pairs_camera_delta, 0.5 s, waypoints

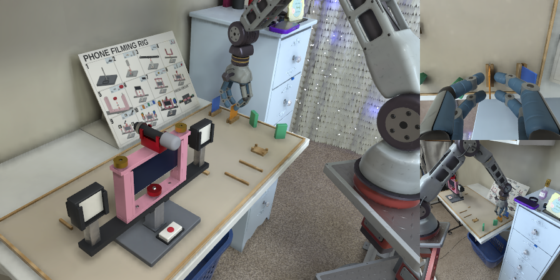R 88 -129 1238, -8 85 52, -81 -36 46, 16, tips 19 -16 145, 18 16 145, -18 16 145, -18 -15 145. Base. Camera 1429, 7 -85 -52

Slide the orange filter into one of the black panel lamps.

position x=+0 y=+0 z=+0 grip=-8 thumb thumb_x=+0 thumb_y=+4 thumb_z=+1 index index_x=+0 index_y=-4 index_z=+1 middle middle_x=+0 middle_y=-4 middle_z=+1 ring ring_x=+0 ring_y=+4 ring_z=+1 | base forward=+0 left=+0 turn_left=+0.0
